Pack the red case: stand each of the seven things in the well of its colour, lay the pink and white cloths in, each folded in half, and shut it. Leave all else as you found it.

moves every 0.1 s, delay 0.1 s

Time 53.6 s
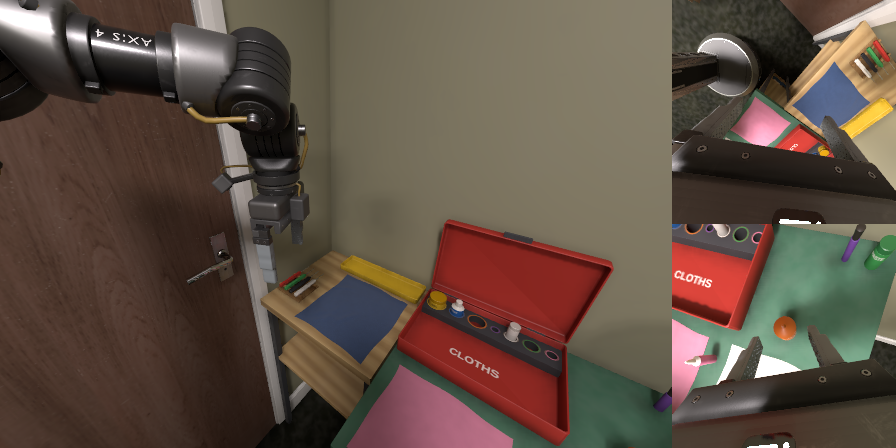C526 R634632296508582557599500485064e658564204 L478568344500600500522500598110e425491308

hold
hold
hold
hold
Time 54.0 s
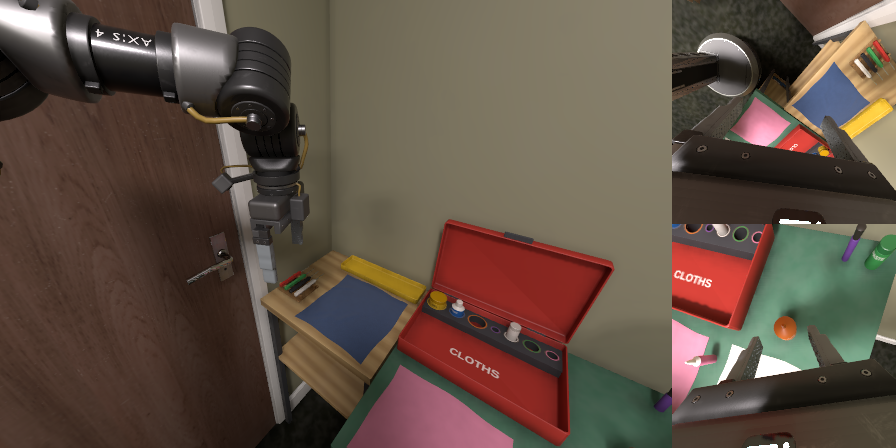C527 R634632296508582556599500485064e659564204 L478568344500600500522500598110e425491308

hold
R501510506
R502521511
R502526513
R502525512
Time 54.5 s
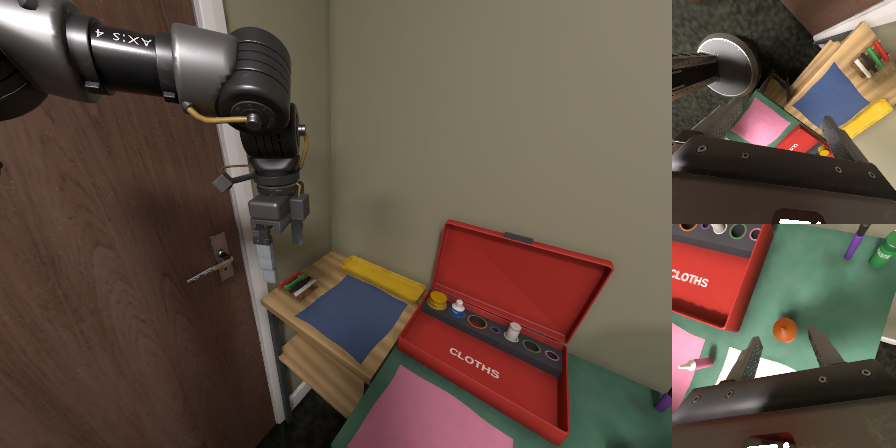C526 R635636298508582556599500485064e659564207 L478568344500600500522500598110e425491308

R501520510
R500516506
R500509503
hold
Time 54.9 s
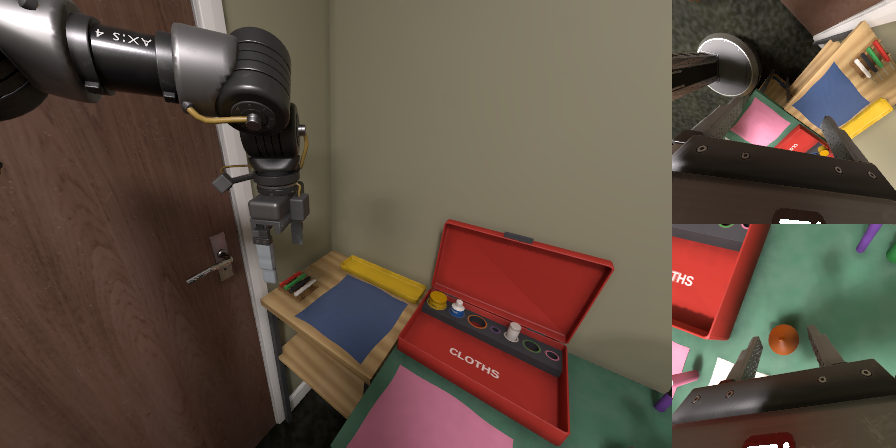C527 R635645302508582556599500485064e660565213 L478568344500600500522500598110e425491308

hold
R500499500501500500474
hold
hold
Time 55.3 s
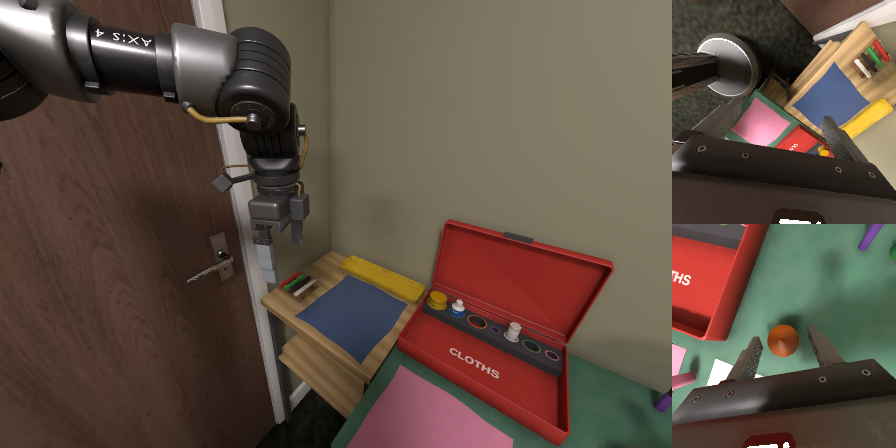C527 R636646303508582557599500485064e660565213 L478568344500600500522500598110e425491308

hold
hold
hold
R500498500
R500486500500500500496
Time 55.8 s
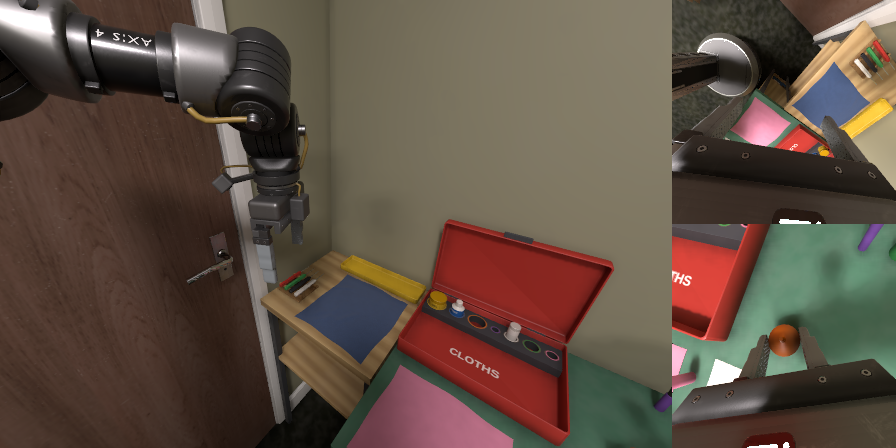C527 R636646303508582557599500485041e660565212 L478568344500600500522500598110e425491308

R499472500
R498459502
R496454507499501500500
R490462521499504500500e500480534
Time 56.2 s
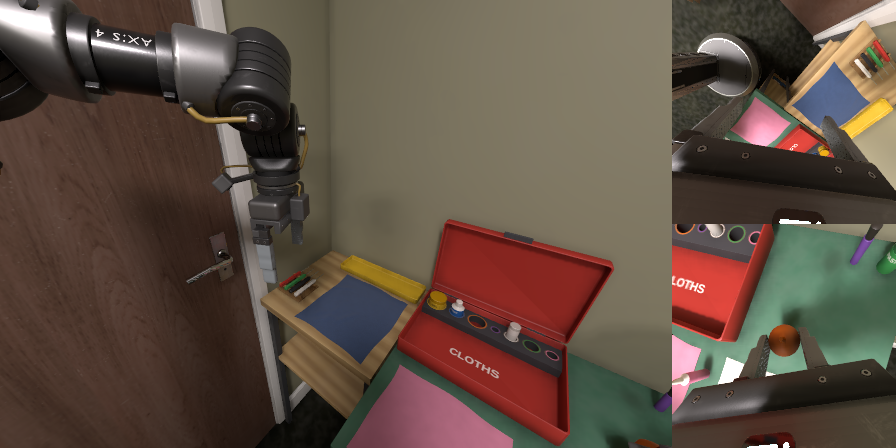C527 R635636303508582557599500485041e659564211 L478568344500600500522500598110e425491308

R484475535499508499500e498472558
R480488545500509499500e493473571
R478496548500510500500
R477500547500510500500
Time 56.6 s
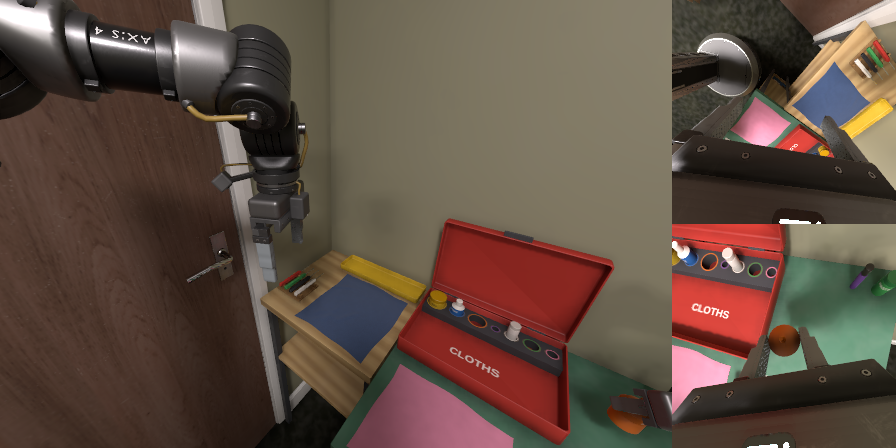C527 R629624316514582556597500476041e658553231 L478567344500600500522500598110e425491307

R477500546500510500500
R477499546500510500500
R477500546500510500500
R477499547500510499500
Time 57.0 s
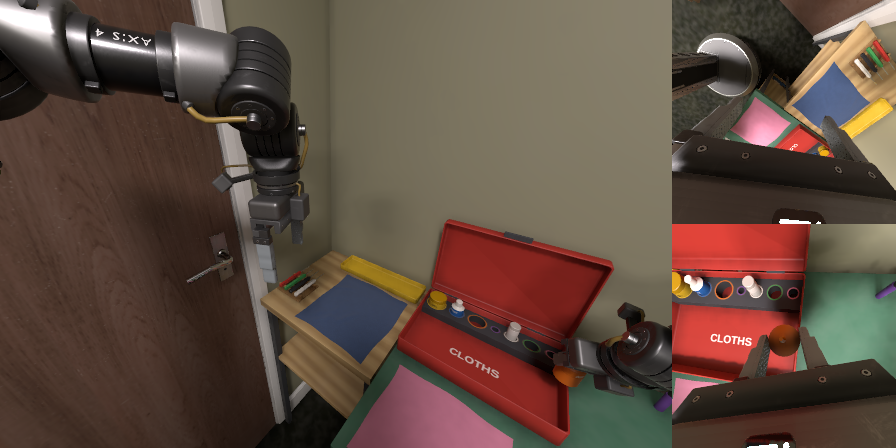C527 R620624335521582553593500462041e648548260 L478568344500600500522500598110e425491308

R477499546501510499500e460493553
R477499546501510500500e458494548
R478500545500509500500
R478502545500509500500
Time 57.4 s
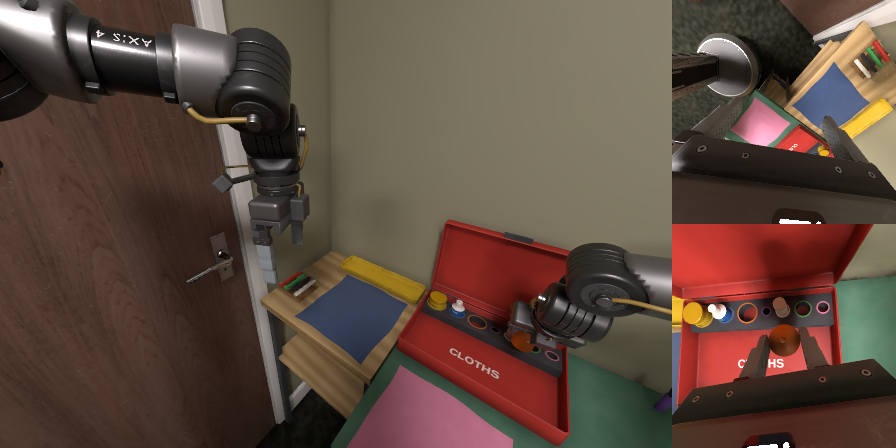C527 R610625355529582549586500449041e632545283 L478568344500600500522500598110e425491308

R480505542501508500500
R484512533501506500500
R489519524500504500500
R493523515
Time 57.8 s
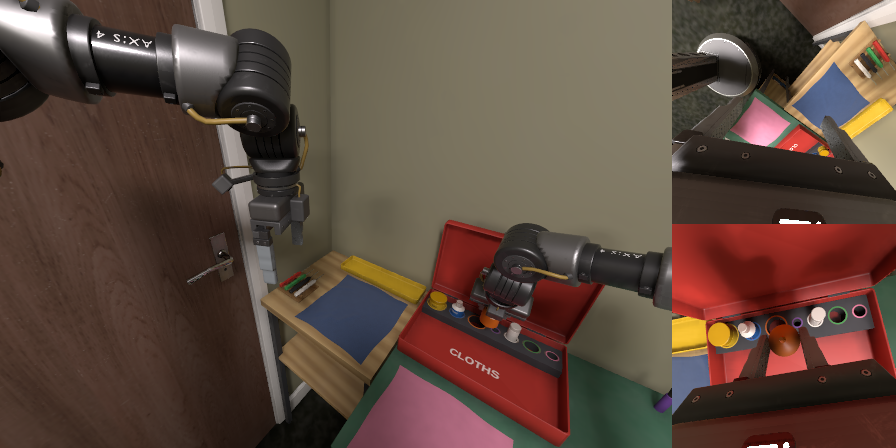C527 R602627372534582545580500439041e615549298 L478568344500600500522500598110e425491308

R496522509
R499514504
hold
hold
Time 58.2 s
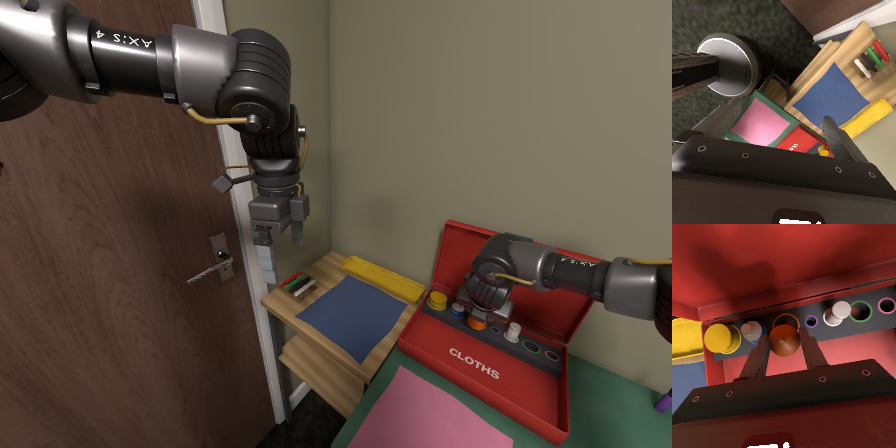C527 R600636377535582545578500438041e609555302 L478568344500600500522500598110e425491308

hold
hold
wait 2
R501500501
R502500502
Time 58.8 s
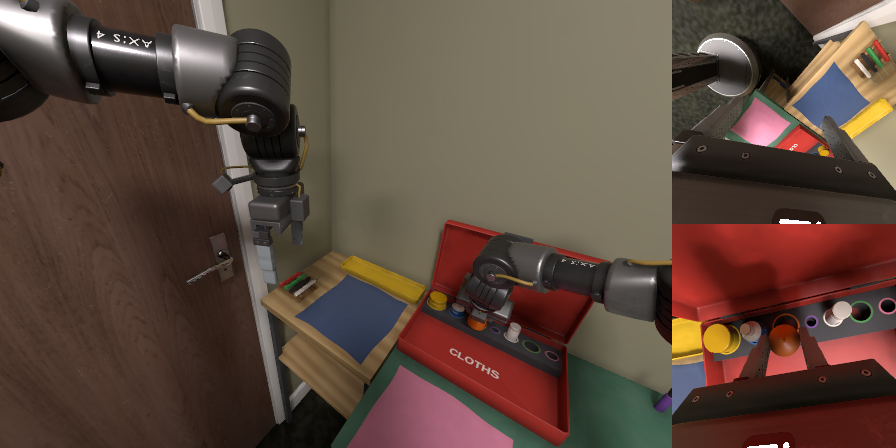C527 R600636377535582545579500438041e609555302 L478568344500600500522500598110e425491308

R503501503
R504501504501500499500
R504501505
R504501504
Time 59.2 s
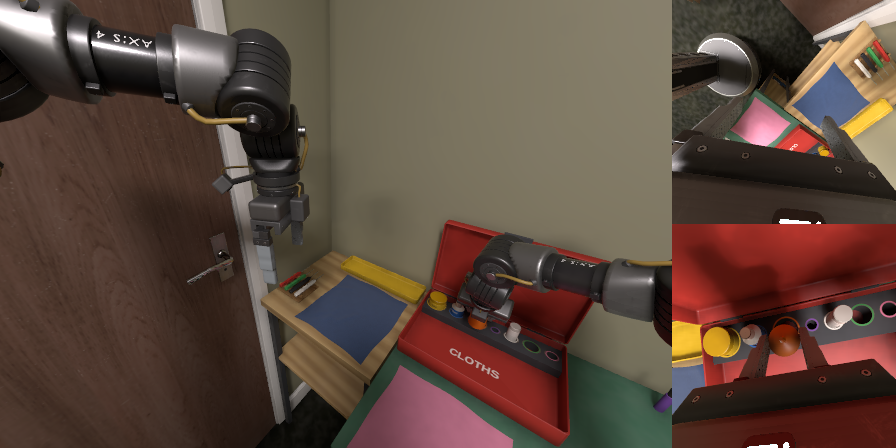C527 R601636379535582545579500438041e609555302 L478568344500600500522500598110e425491308

R504501504
R504501504500501500500
R503501504
R503501504
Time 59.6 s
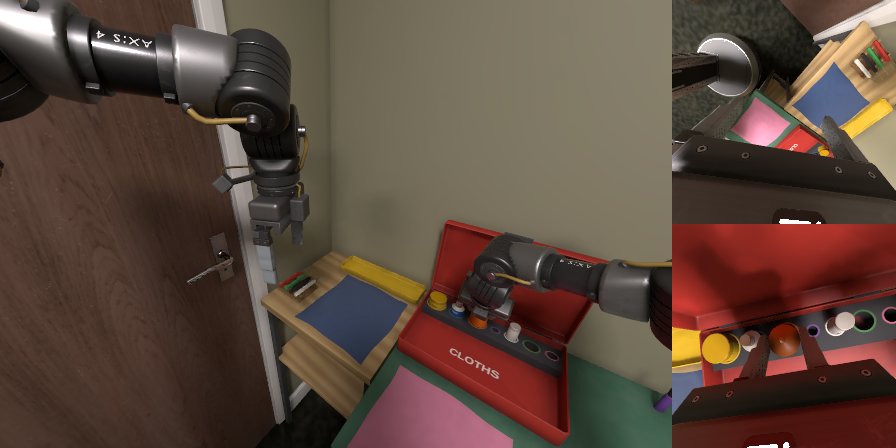C527 R603637380536582545578500438041e608556302 L478568344500600500522500598110e425491308

R504501504
R503502504
R502503502
R500505500
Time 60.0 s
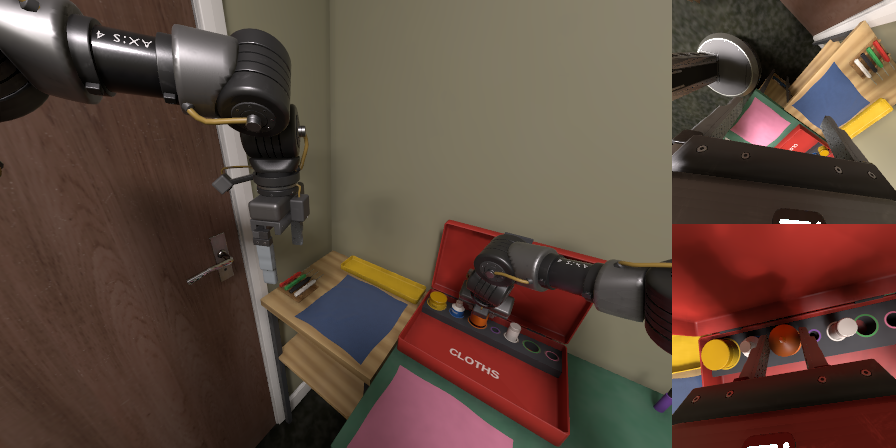C527 R604637382536582545578500437041e608557303 L478568344500600500522500598110e425491308

R500505500
R500506500
R500505500
R500505500
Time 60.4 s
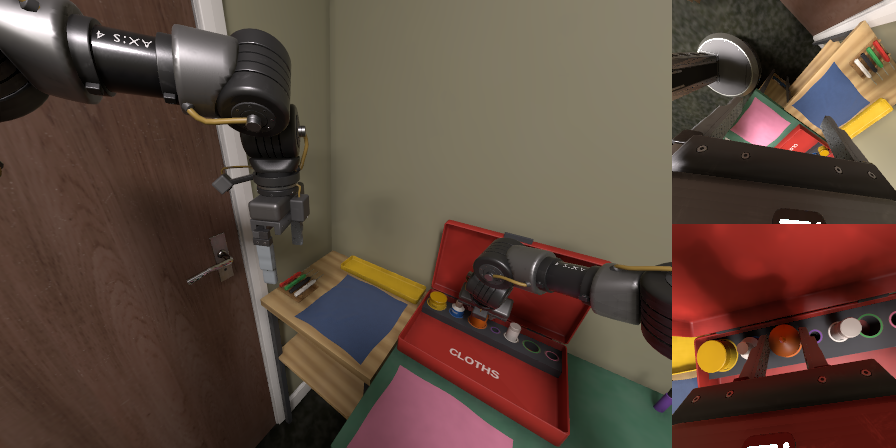C527 R604640382536582545578500437041e607559303 L478568344500600500522500598110e425491308

R500505500
R500506500
R499506500
R499506500
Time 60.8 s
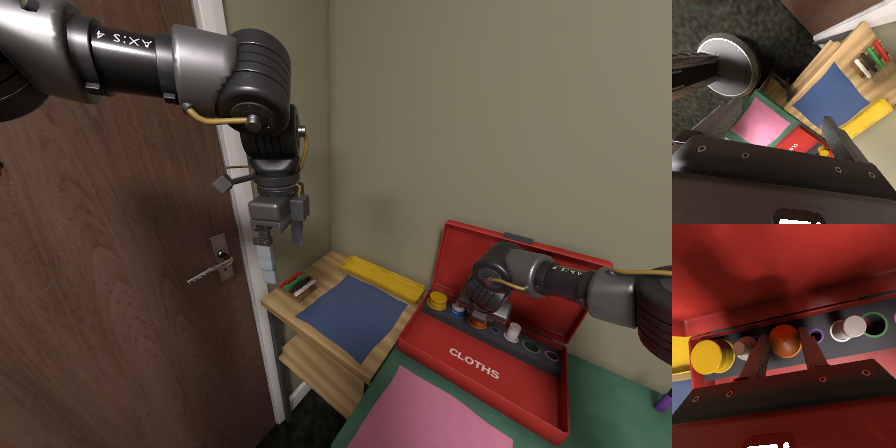C527 R604642383536582545578500437041e607560303 L478568344500600500522500598110e425491308

R500505500
R500505500
R500505499
R500504499
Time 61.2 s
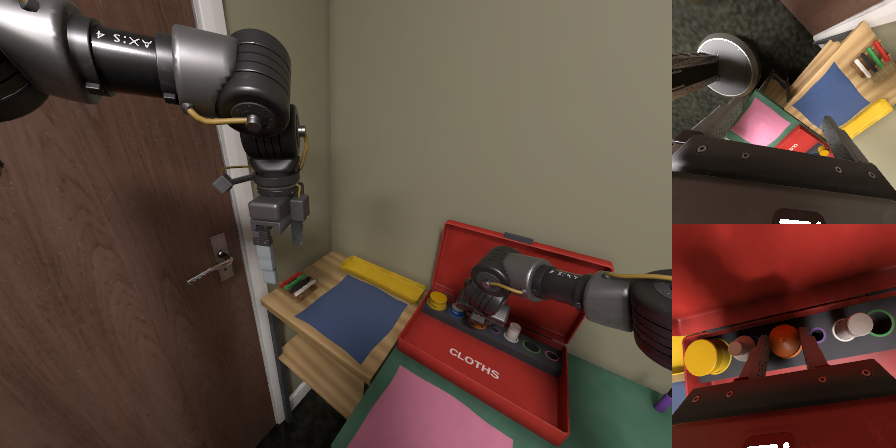C527 R604645383536582545578500437041e607562303 L478568344500600500522500598110e425491308

hold
hold
R500502500500500500510
R500502500500500500506
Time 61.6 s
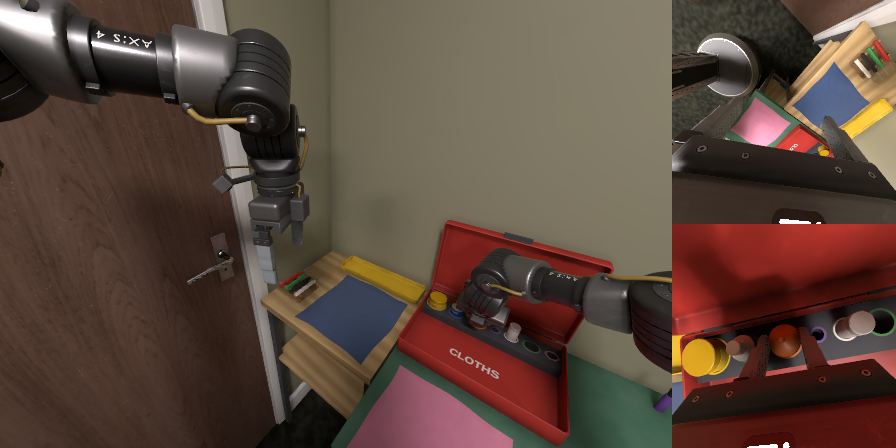C527 R604645383536581545578500437041e607562303 L478568344500600500522500598110e425491308

hold
hold
hold
R498490497
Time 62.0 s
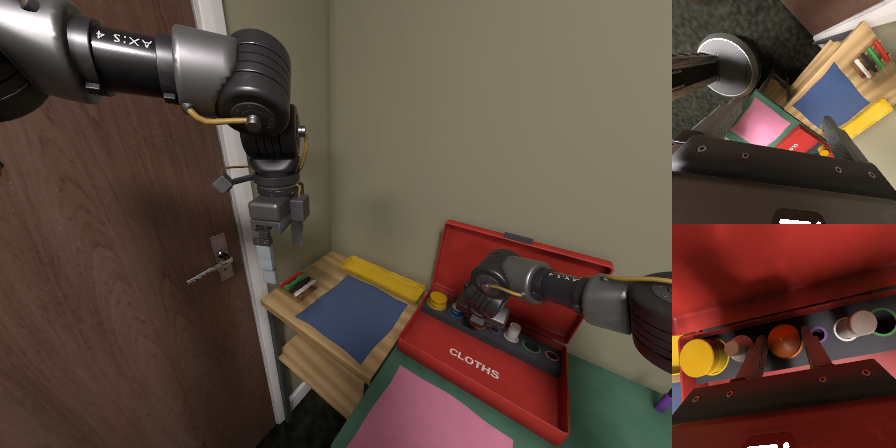C527 R604646382536581545578500437047e607563303 L478568344500600500522500598110e425491308

R495478493
R490468485e506474496
R486466476499500500490
R499472469
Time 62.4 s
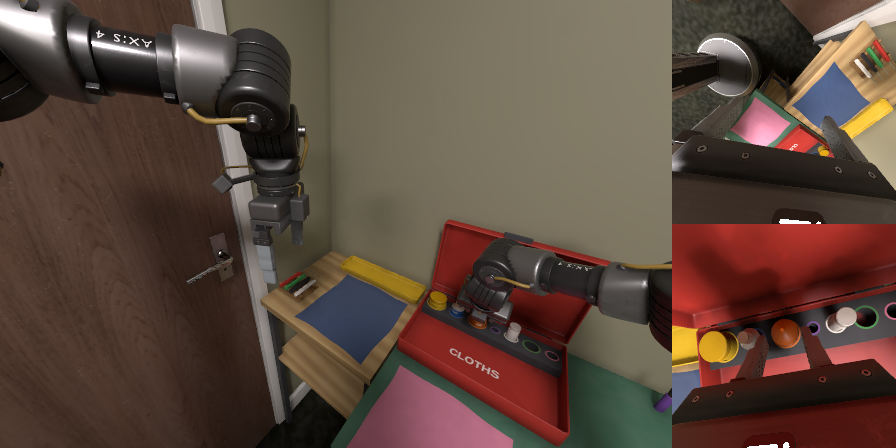C527 R601636378536581546578500438047e608557302 L478568344500600500522500598110e425491308

R520483465
R537494463
R544499464
R544500465
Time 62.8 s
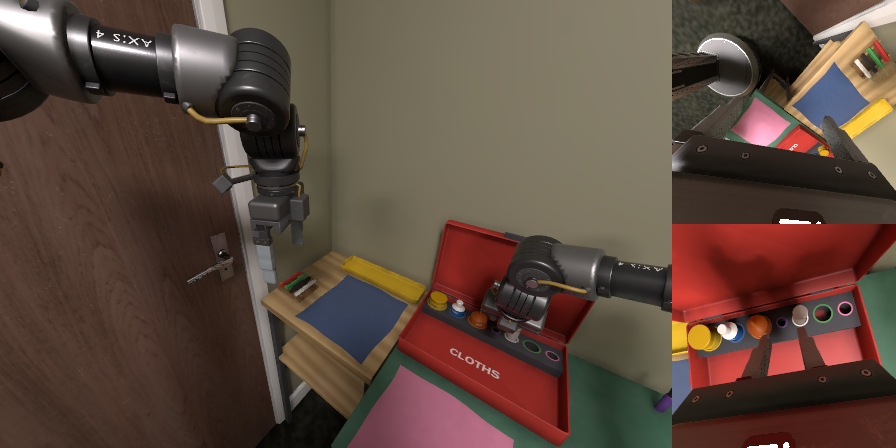C527 R610630364536582545578500438037e621550294 L478568344500600500522500598110e425491308

R543499465
R542499465e537498458
R544499465e535498455
R544499466e532501454
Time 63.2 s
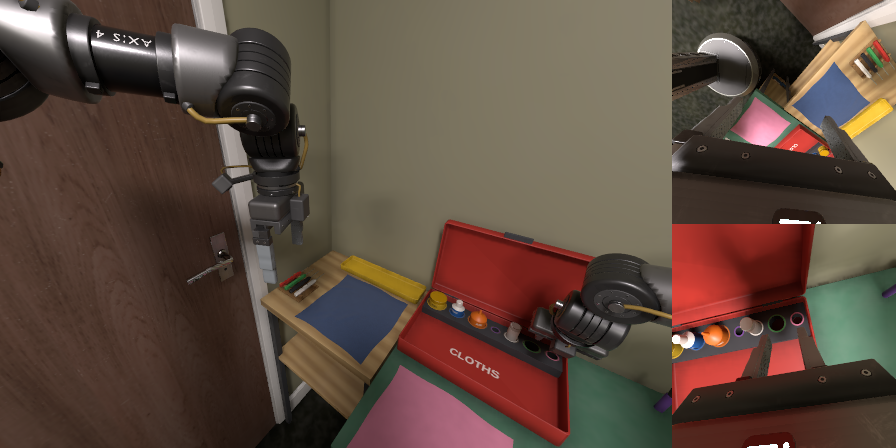C527 R629629349536582545578500438037e638549277 L478568344500600500522500598110e425491308

R544499466e530505451
R543500466e527507449
R543499465e524507447
R543499467e519505450
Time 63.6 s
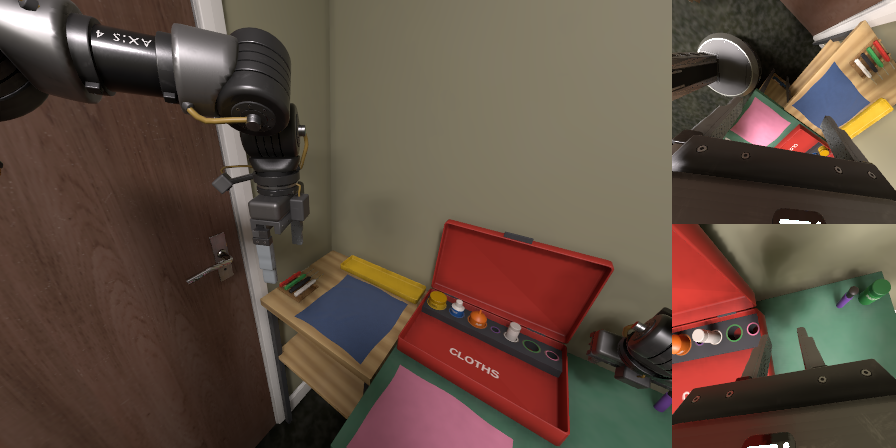C527 R647629334536582545578500438037e651551257 L478568344500600500522500598110e425491308

R544500468
R542502476
R538504488
R532506498
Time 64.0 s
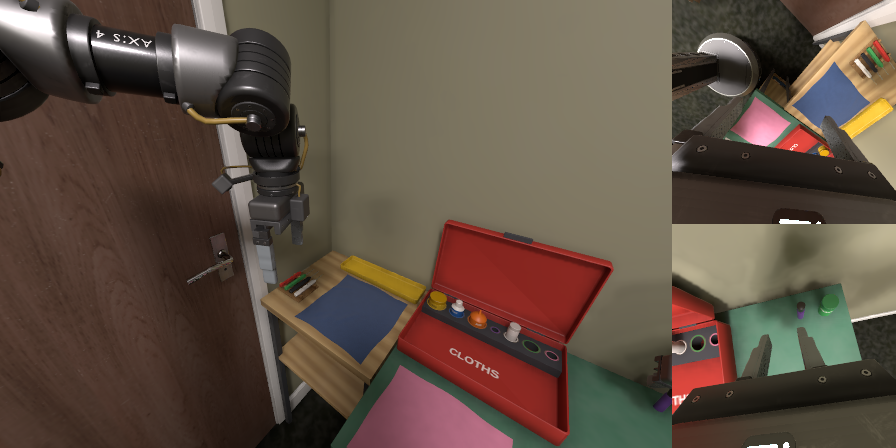C526 R665630323536582545578500438037e657554237 L478568344500600500522500598110e425491308

R527506504500500500500
R517504505
R507502502
R501500500500500500500
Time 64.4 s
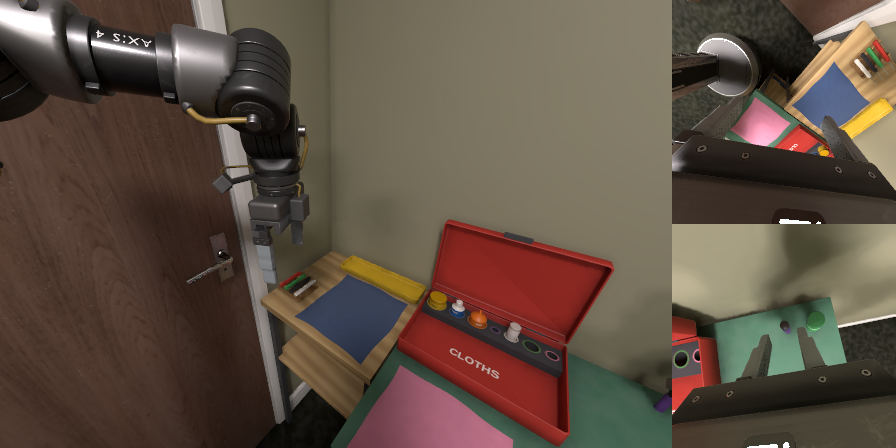C527 R675632324536582545578500438037e658556234 L478568344500600500522500598110e425491308

hold
hold
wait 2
R504506505
R507512510
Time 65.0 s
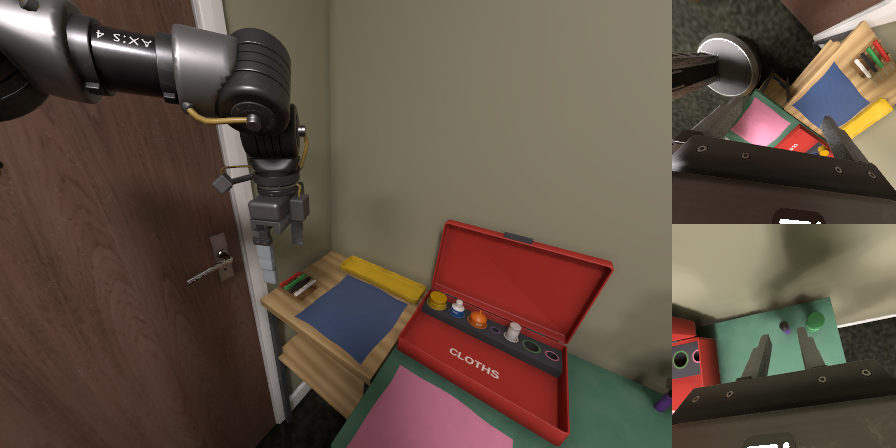C527 R675632324536582545578500438037e658557234 L478568344500600500522500598110e425491308

R508515511
R507514510
R505513506
R503511504
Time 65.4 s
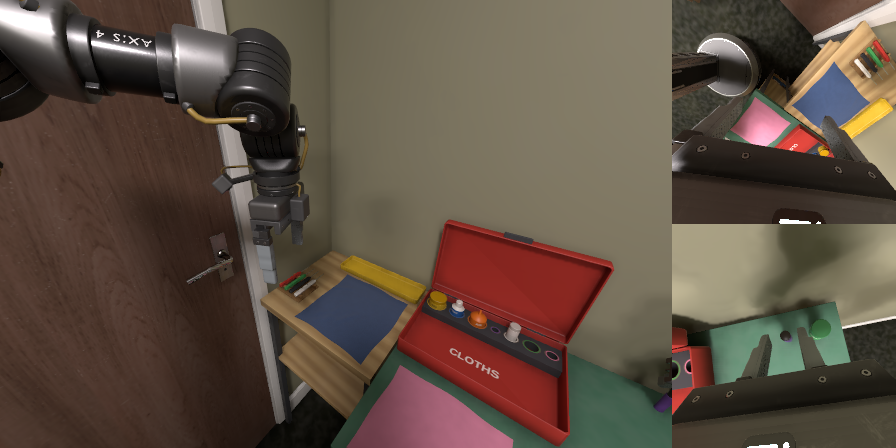C527 R678638328536582544578500438037e657558239 L478568344500600500522500598110e425491308

R501507502
R500502501
hold
R500500499501500500474
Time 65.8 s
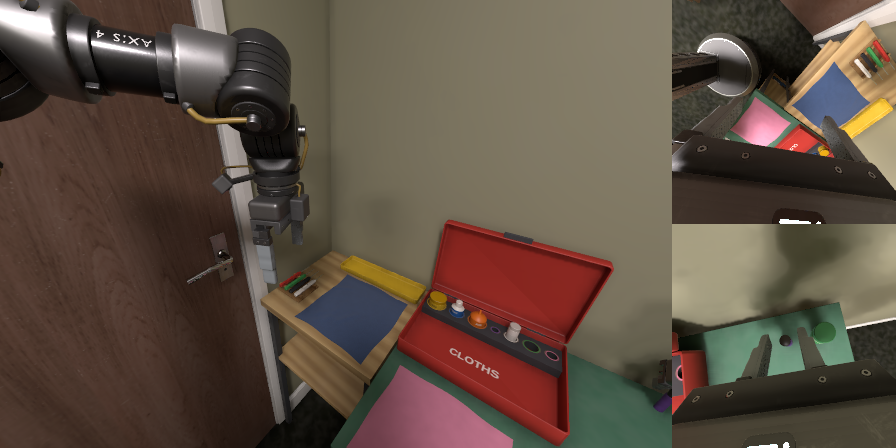C527 R679641329536582544578500438037e657560241 L478568344500600500522500598110e425491308

hold
R500500500500500500500
hold
hold
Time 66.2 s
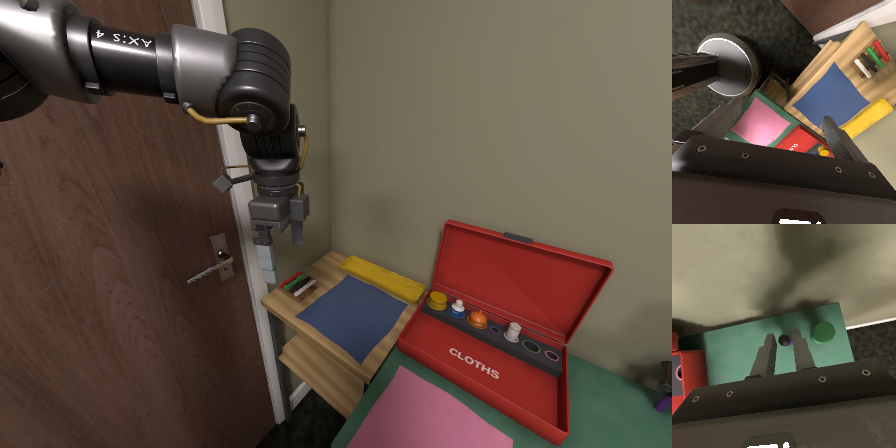C527 R679641329536582545578500438016e657560241 L478568344500600500522500598110e425491308

hold
R500497499
R499486498500500500497
R496473495
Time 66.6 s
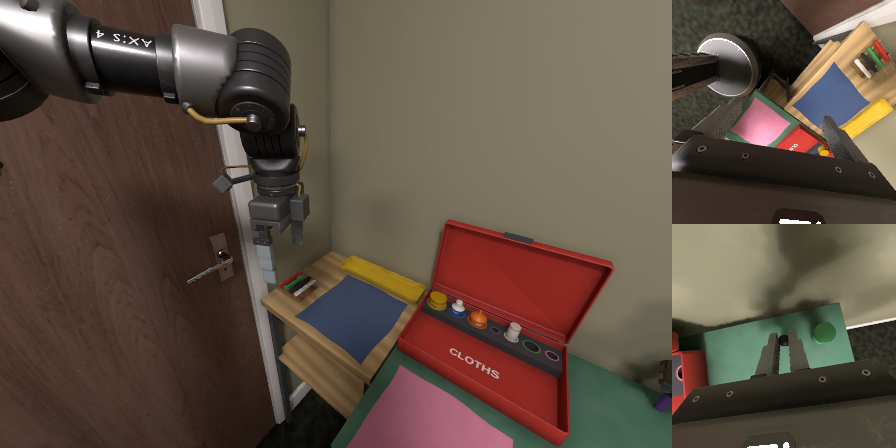C527 R679641329536582545578500438014e657560241 L478568344500600500522500598110e425491308

R489463488e502484483
R482460482
R473464486
R465471496
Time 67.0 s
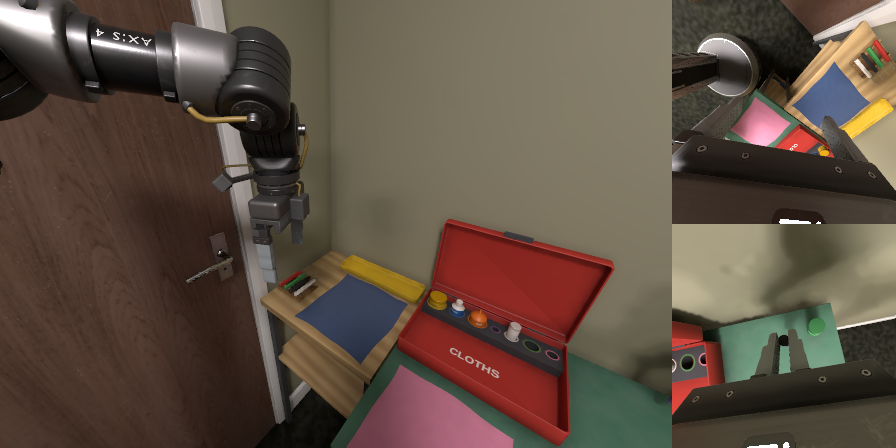C527 R674626324536582545578500438014e658554234 L478568344500600500522500598110e425491308

R460483513
R458493527
R457500534
R458501535e481486550
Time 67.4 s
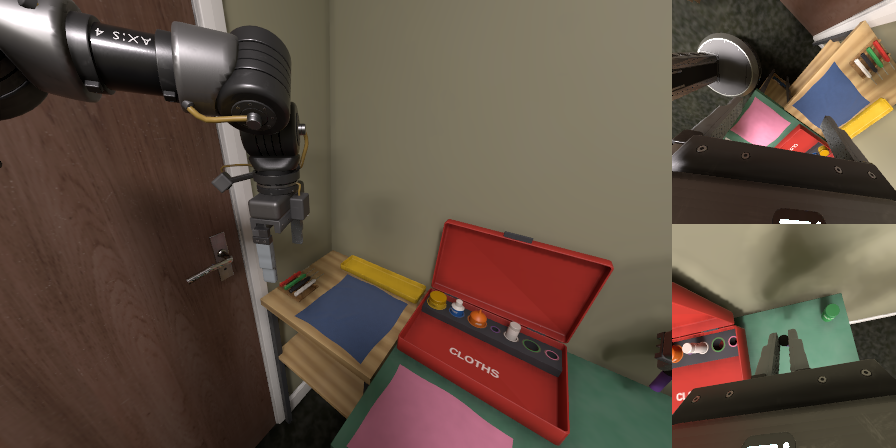C526 R659618328536582545578500438014e656549242 L478567344500600500522500598110e425491308

R459500535
R459499534
R459500533
R459500534
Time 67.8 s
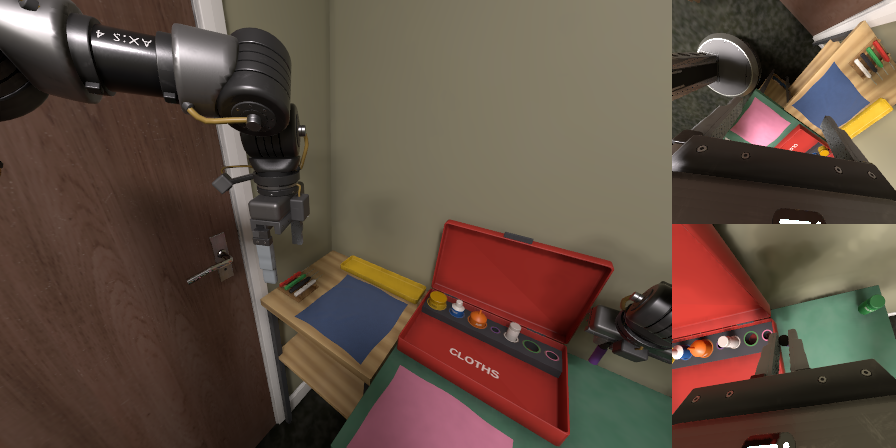C527 R641619343536582545578500438014e647545263 L478568344500600500522500598110e425491308

R459500534
R459500534
R461501533e464497538
R462505531
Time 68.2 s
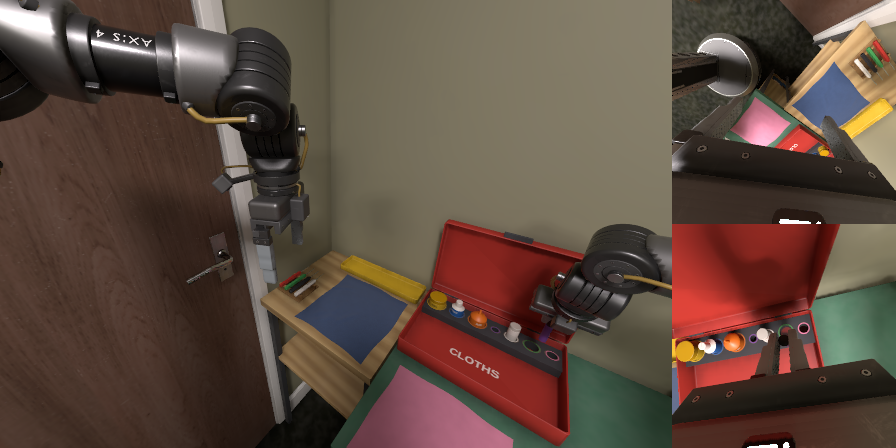C527 R624619357536582545578500438014e634544280 L478568344500600500522500598110e425491308

R470512524
R479520517
R488524511
R492522507
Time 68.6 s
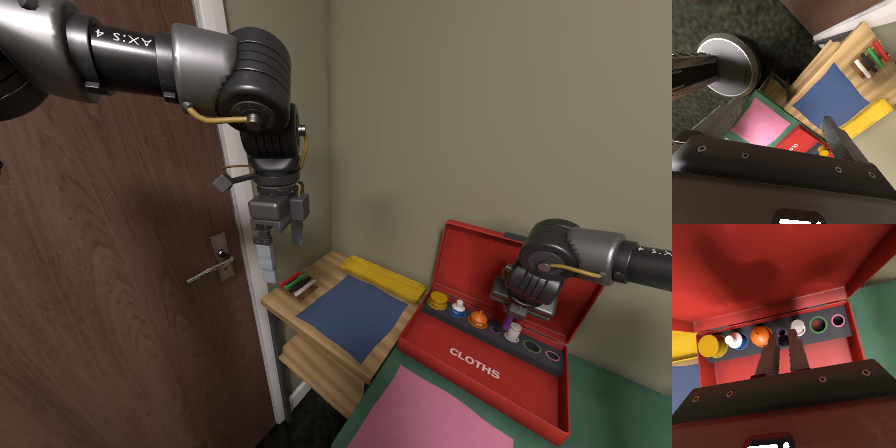C527 R611624368536582545578500438014e622546292 L478568344500600500522500598110e425491308

R497513503
hold
hold
hold
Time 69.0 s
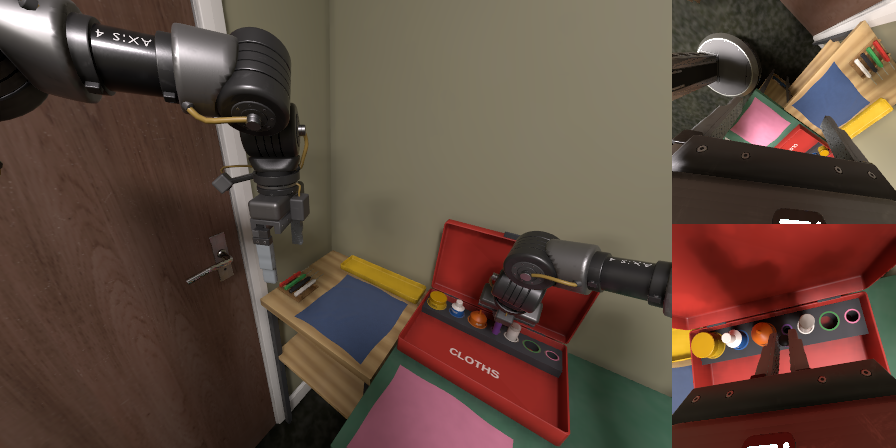C527 R609630370536582545578500438014e619550295 L478568344500600500522500598110e425491308

hold
hold
R499500500
hold
hold
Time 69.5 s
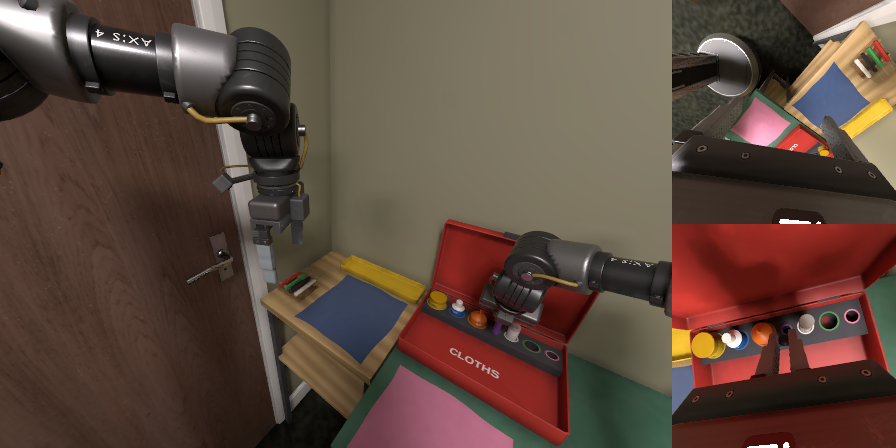C527 R609630370536582545578500438014e619550295 L478568344500600500522500598110e425491308

hold
R501500501
R502501502
R503501504
R504501504
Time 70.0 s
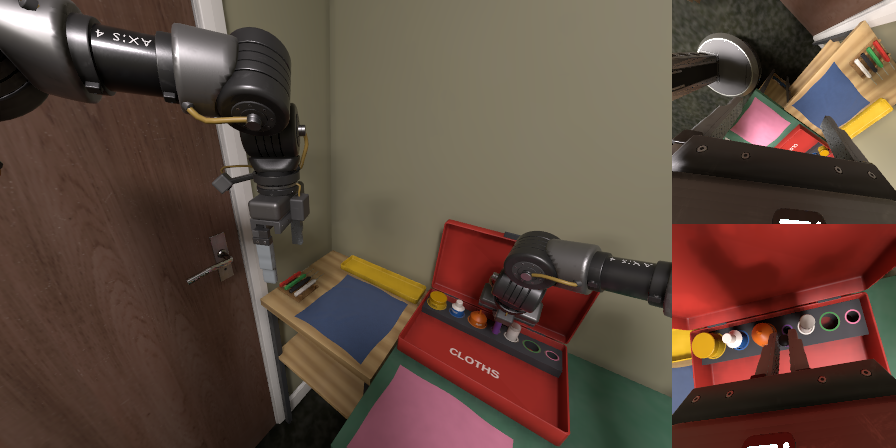C527 R609630371535582545578500438014e619550295 L478568344500600500522500598110e425491308

R504501504
R504501504
R504501505
R503501505
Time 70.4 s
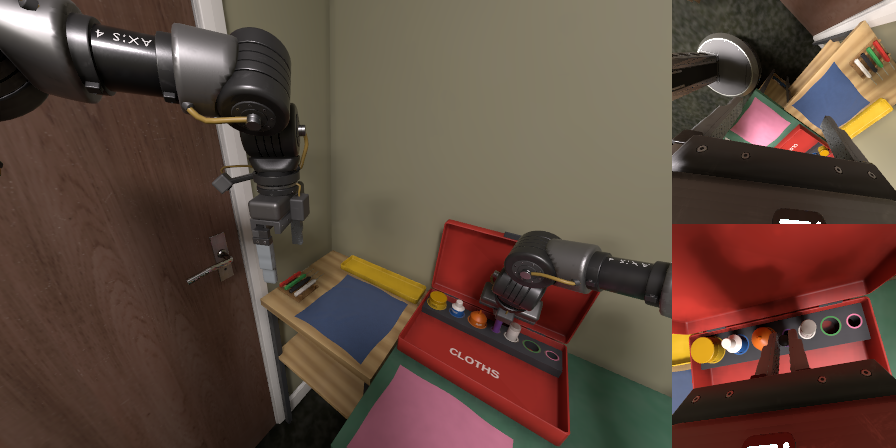C527 R611631372536582545578500438014e619551295 L478568344500600500522500598110e425491308

R503501504
R504501504
R504501504
R502503503
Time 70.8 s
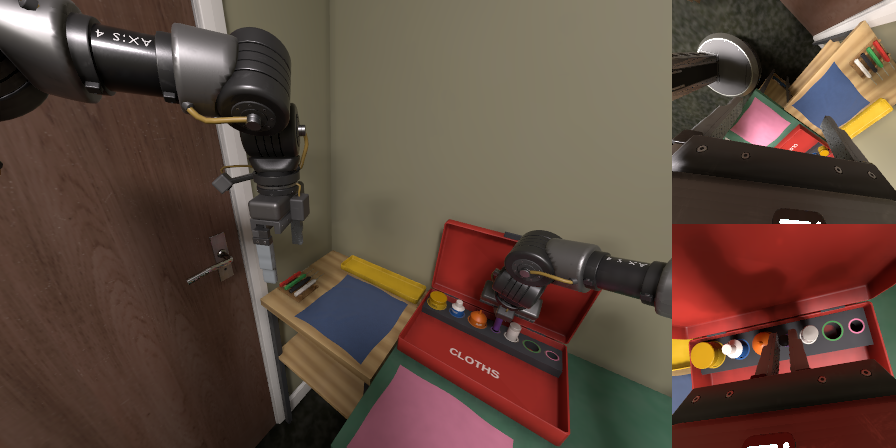C527 R612631374536582545578500438014e618552296 L478568344500600500522500598110e425491308

R501505501
R500506500
R500505500
R500505500
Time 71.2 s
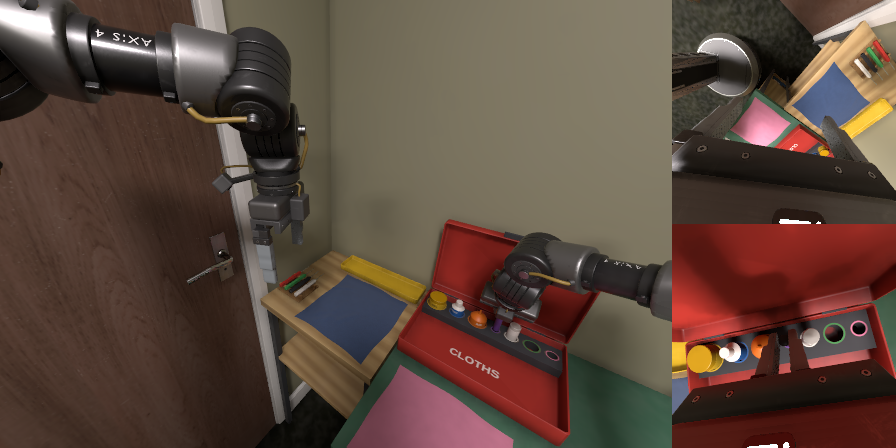C527 R613633375536582545578500438014e618553296 L478568344500600500522500598110e425491308

R500505500
R500506499
R500506499
R500506500
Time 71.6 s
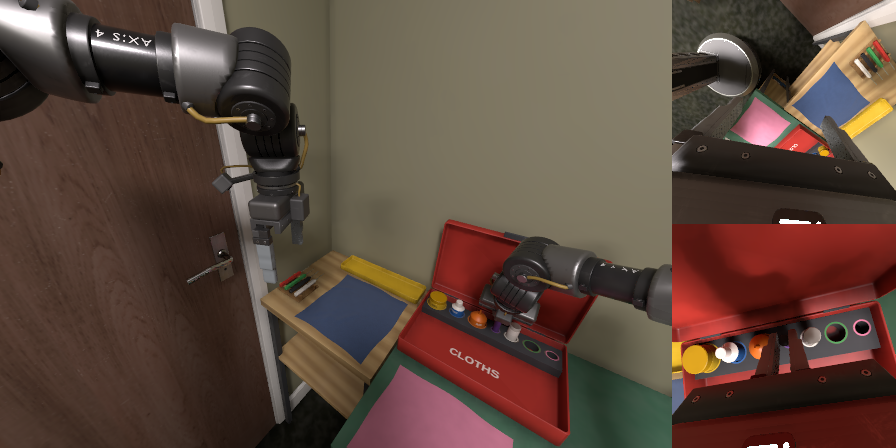C527 R613635375536582545578500438014e618555296 L478568344500600500522500598110e425491308

R500505500
R499505500
R500505500
R500506500
